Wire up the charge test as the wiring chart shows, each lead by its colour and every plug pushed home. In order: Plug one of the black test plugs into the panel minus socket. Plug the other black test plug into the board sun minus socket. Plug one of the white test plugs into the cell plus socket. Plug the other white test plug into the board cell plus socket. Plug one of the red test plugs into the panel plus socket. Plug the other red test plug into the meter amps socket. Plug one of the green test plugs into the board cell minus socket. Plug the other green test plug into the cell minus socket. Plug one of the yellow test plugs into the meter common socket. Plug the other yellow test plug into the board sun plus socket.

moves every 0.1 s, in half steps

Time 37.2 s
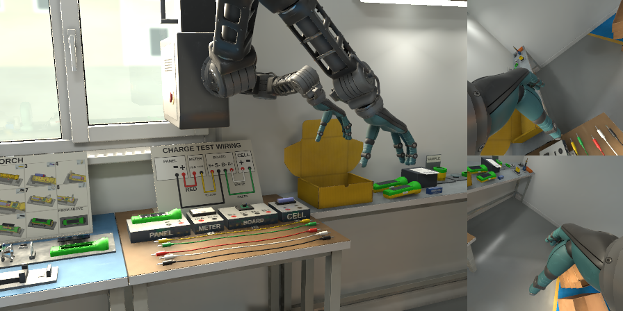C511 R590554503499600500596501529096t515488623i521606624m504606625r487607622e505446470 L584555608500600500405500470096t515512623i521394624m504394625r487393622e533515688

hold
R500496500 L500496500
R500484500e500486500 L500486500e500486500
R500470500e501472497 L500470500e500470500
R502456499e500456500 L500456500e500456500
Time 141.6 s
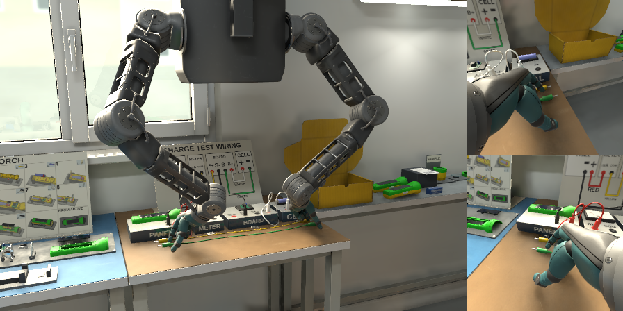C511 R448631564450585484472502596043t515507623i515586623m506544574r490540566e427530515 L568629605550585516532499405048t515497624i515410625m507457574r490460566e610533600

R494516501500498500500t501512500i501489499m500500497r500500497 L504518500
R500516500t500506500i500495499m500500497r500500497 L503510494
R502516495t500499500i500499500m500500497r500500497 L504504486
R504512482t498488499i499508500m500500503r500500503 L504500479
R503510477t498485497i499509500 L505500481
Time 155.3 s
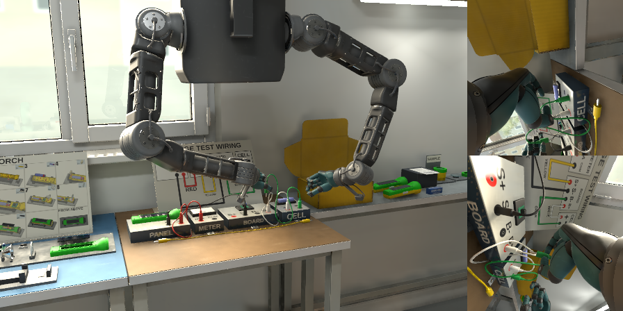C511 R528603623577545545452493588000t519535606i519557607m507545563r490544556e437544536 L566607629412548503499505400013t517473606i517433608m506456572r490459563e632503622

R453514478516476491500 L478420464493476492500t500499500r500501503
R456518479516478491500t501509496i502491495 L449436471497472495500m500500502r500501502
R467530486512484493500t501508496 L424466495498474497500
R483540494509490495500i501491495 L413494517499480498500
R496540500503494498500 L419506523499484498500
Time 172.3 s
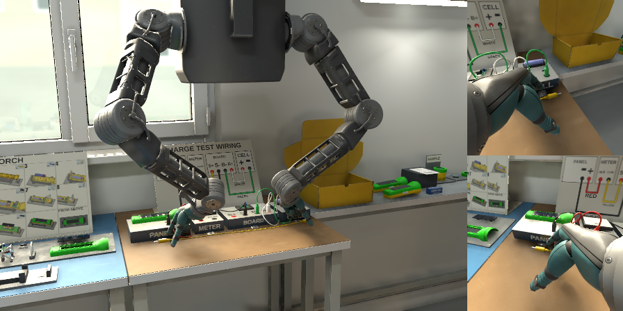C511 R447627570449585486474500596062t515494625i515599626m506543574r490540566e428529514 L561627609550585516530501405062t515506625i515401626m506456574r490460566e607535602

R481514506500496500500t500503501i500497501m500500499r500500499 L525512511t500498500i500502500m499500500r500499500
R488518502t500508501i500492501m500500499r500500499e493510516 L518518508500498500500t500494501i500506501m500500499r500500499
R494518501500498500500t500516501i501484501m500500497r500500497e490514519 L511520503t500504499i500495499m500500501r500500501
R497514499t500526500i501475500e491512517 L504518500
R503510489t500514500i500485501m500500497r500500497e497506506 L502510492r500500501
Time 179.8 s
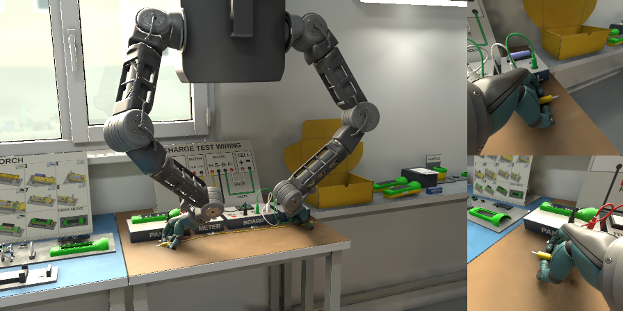C511 R443636570454585474451500587012t518528606i518566607m506543574r490540566e431535522 L566636612552585511518501402016t518474605i517431607m506456573r490459566e604538601

hold
Rt500504501i501496501 Lt499497501i500504501
Ri500496501
Ri500495500 Li500504501
Rt499503500i500495500 Lt499497500i500505500
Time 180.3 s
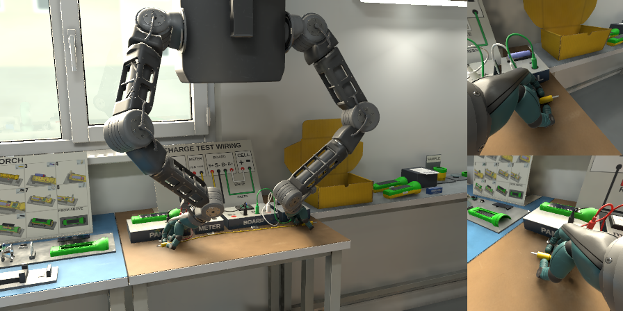C511 R443636570454585474451500587008t519531606i518563608m506543574r490540566e431535522 L565636612552585511518501402013t519473606i518434608m506457574r490459566e604538601

Ri500495500 Lt499497500
Rt499499500i501496500 Lt499501500i501505500
Rt499497500i501496500 Lt498503501i500504501
Ri500496501 Li500504501
R501504497t498499501i499501501 Li500504501
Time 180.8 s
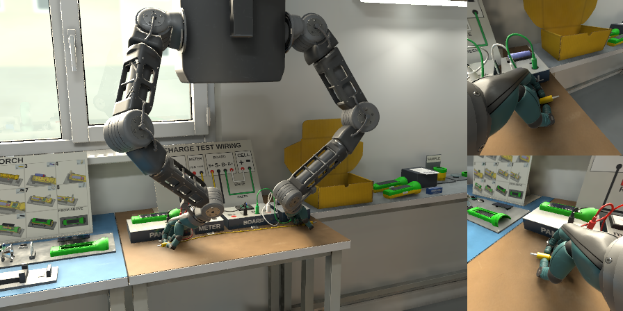C511 R443637571454585474451500587004t519531606i519557607m506543574r490540566e431535522 L565636612552585511518501402010t519473606i518440608m506457574r490459566e604538601

Rt499505499i500497498m500500499r500500499 Li501505500
Rt500510497i501493496m500500497r500500497 Li501505500
Rt500512495i502489494 Li500505500
Rt500512495m500500497r500500497 Li500504500
Ri502489495m500500497r500500497 Li500504500
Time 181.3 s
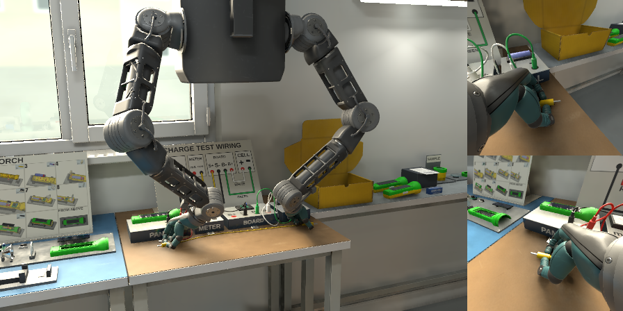C511 R443637570454585474451500587001t519534605i519556606m506544571r490540563e432535522 L565636612552585511518501402006t518472606i519446608m506457574r490459566e604538601

Rm500500497 Li501504500
Rm500500497r500500497 Lt499497499i501503498m500500499
Lt500491498i502507496m500500497r500500497
Rt500512494i501488494m500500497r500501497 Lt500487496i502511493
Lt500488496m500500497r500500497
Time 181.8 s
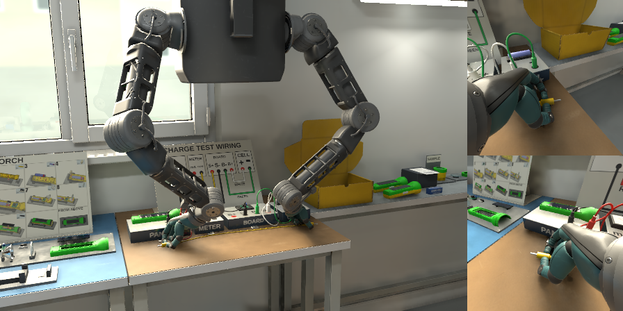C511 R443637570454585474451500587000t519535606i521556608m506544566r490541558e432536522 L565636611552585510518501402002t520469606i522447609m506456572r490459564e604538601

Ri500487493m500500497r500501498 Lt499488495i500514491m500500497r500500497
Lt500489494m500500497
Lm500500497r500500497
Rt500513494m500501499r500502499
Lm500500497r500499497
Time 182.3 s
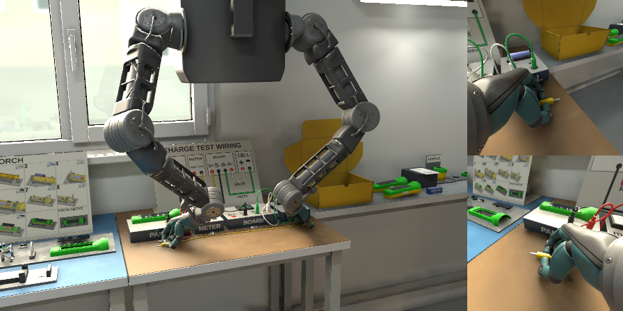C511 R443637570454585474451500587000t519535606i520556608m506544563r490542556e432535522 L566636612552585511518501402001t519467607i519446609m506456567r490459559e604537601

R498498501t501518490i502483488r500501500 L498502501t501484490i504519486m500500497
R498488501t501519489i502481487 L498492501t501482489i504520485m500500497r500499498
R500476496t502518490i503482489 L500478496i505521484m500499498r500499498
R505466488t501514493i502486492m500501499r500500499 L502466487t501484490i504520486
R512464477t501510496i502490495 L503462473t500489492i503516489m500499498r500499499
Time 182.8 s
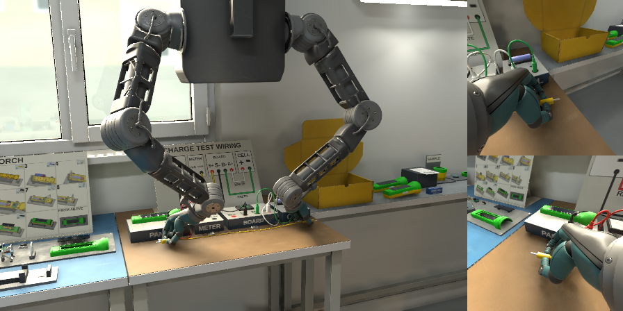C511 R443633570454585474451500587000t518535606i519555608m506545563r490543556e430534519 L566633611552585510518501402001t519467607i519446609m506456563r490458556e606536601

R518466467 L502466462t500493495i503512492m500499498r500499499
R521470463t501510495 L503472460m500499499
R518474467 L504476461
R512484480 L502484476m500500501
R504494491 L500492488
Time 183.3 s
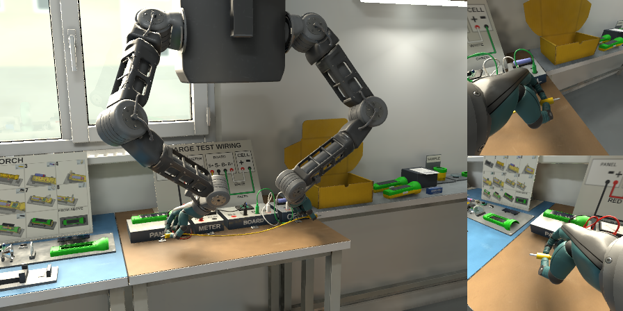C511 R448625561454585474451500587001t517534607i520556609m506546562r490543555e429529514 L567625602552585510518501402002t519467607i519446609m506454562r490457555e609534598

hold
R500500500
hold
R502496503501500497500 L495496503500500504500
R505488509504500491500 L487488505501502513500
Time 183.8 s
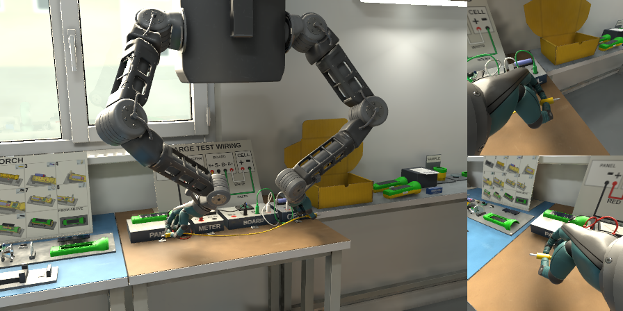C511 R448624561455585474451500587001t517534607i520556609m506546562r490543555e429529514 L566624601551586511518501402002t519467607i519446609m506455562r490457555e609534598

R506478515508502482500 L478476505499502523500
R509470520511502475500 L472468507499502531500
R510466522511502471500 L465464508499502535500
R512464525513502470500 L464462509500502537500
R512464525513504470500 L464462509500502537500
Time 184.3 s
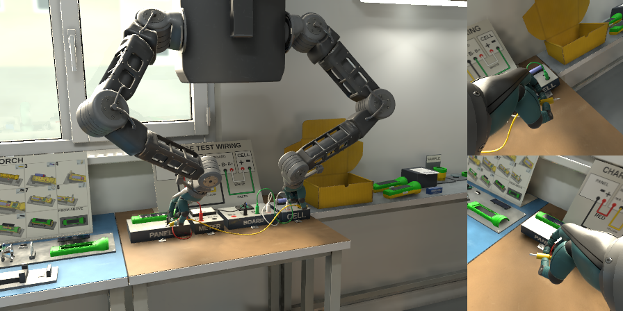C511 R451616568477596485453502588001t517534607i520556609m506546562r490543555e419523511 L556615603523597509515505401002t519467607i519446609m506455562r490457555e616528602

R513466523513504470500 L464462509500502537500
R511466524513502470500 L464464509500502537500
R512464525515502469500 L464464509500502537500
R512464525515502469500 L464464509501502538500
R511466524513504470500e455468505 L464464509499502539500
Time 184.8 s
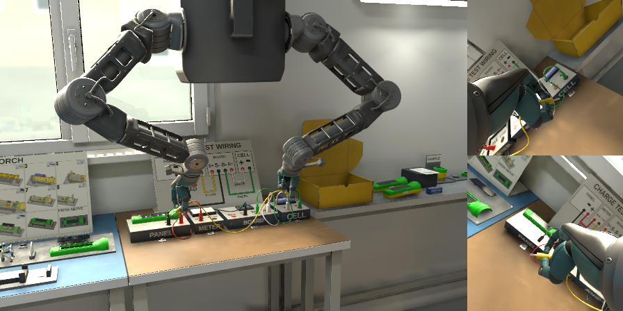C511 R456607575504600498456504590001t517534607i521556609m506546562r490543555e405515511 L545606605490599508511509401002t519467607i519446609m506455562r490457555e622522606

R509466525513504470500 L465466508498502538500
R512466525513502470500 L464466509500502537500
R513470527515502469500e445480528 L459474509500502537500
R514474529515502469500e446484535 L453486510500502537500
R514484533513504470500 L446500510500502537500
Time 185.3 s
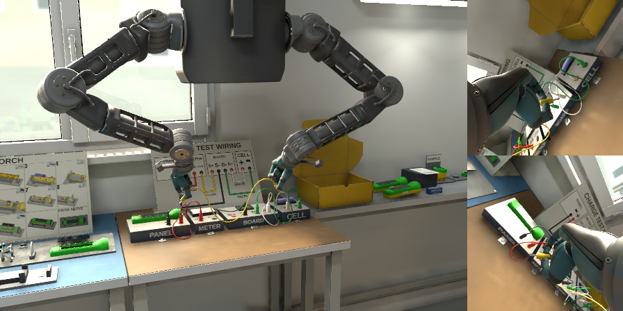C511 R460599583530595510459504591001t517534607i521556609m506546562r490543555e393509516 L533599608458590508505511401002t519467607i519446609m506455562r490457555e625518610

R520494535513504470500 L440508508501502538500
R522500536513502470500 L439512509498502538500
R523504537515502469500 L439512509498502538500t499494496r500500501
R522504540515504469500e488510523 L438512512500502537500
R522504540515504469500t501511494i500489493m500500501r500500501e489512525 L438514507500502537500
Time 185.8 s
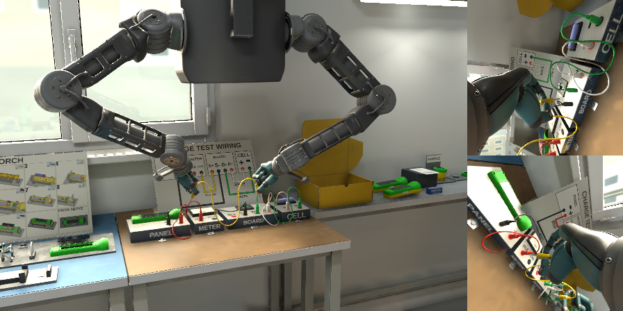C511 R467599593555581520463502593001t517534607i521555609m506546562r490543555e388510521 L516602610430571508499511401002t519467607i519446609m506455562r490457556e619525610

R522504540513502470500t502513493i501487492 L437514510500502537500
R524504539512502468500t502510495i499490494 L439514509498502538500
R524504535513504470500e500520521 L441518510500500537500
R519504533510504474500t502511494e496520525 L443524509500500532500
R516502528509502479500e498518522 L452532508499502523500
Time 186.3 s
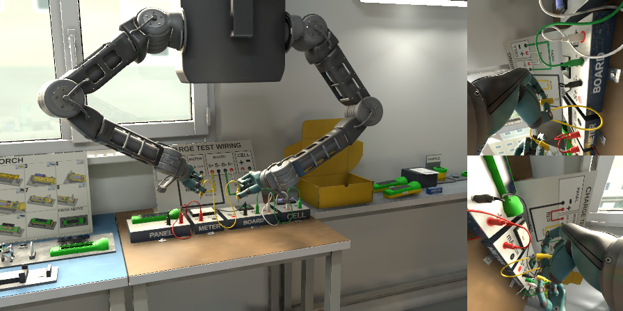C511 R473599603574562526466501594001t516534607i525554608m506546563r490543556e388514526 L499606612412546509495510401002t519467607i519446609m506455562r490457556e609534610

R514502522508500482500t503511494e503516514 L470542503498502513500
R513502516506500485500t504511494 L487542501
R509502511503502489500 L494534501
R503500510 L497522502
R500500504501500497500 L497512499
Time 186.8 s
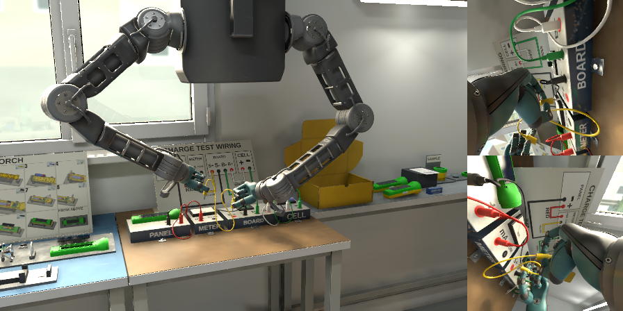C511 R475599607580554527467500594001t516534607i525554608m506546563r490543556e388517529 L496614613410543509494509401002t519467607i519446609m506455562r490457556e601539609

R503500501501500497500 L499506498
L502504499
hold
Rt505511494i496490494
hold
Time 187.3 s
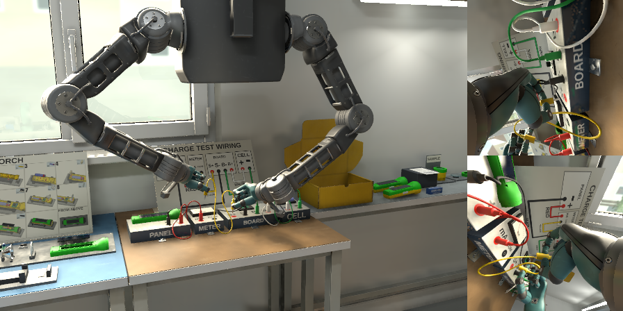C511 R476599607580553528467500594001t518534607i521555608m506546563r490543556e388517530 L496615613410543509494509401002t519467607i519446609m506455562r490457556e601539609

hold
Ri501491495
hold
hold
hold
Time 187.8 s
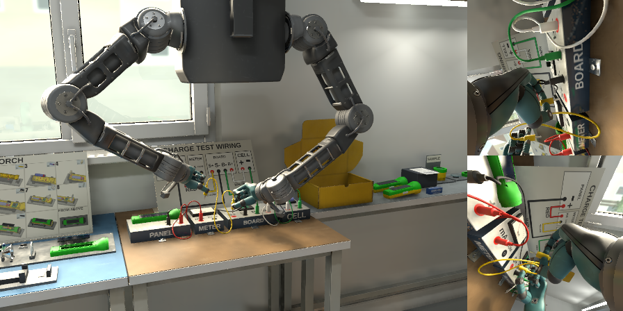C511 R476599607580553528467500594001t520534606i520555609m506546563r490543556e388517530 L496615613410543509494509401002t519467607i519446609m506455562r490457556e601539609

hold
L500502500
L500504500497500495500
L499506498495500491500
L501508497494500490500
L501508497495498491500
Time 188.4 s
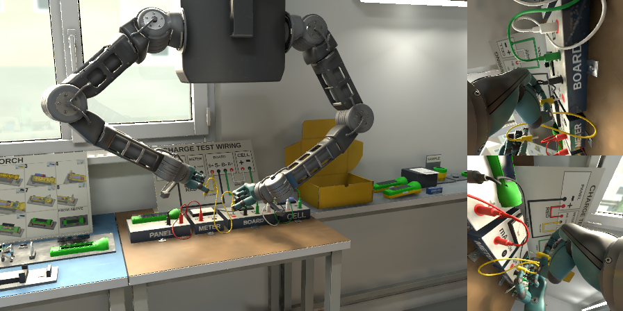C511 R476599607580553528467500594001t520534606i520555609m506546563r490543556e388517530 L496616612412547508494507400002t519467607i519446609m506455562r490457556e601539608

L500506500
Rt500510495 L501504502499500498500
L500504500
L499504498
L500506500
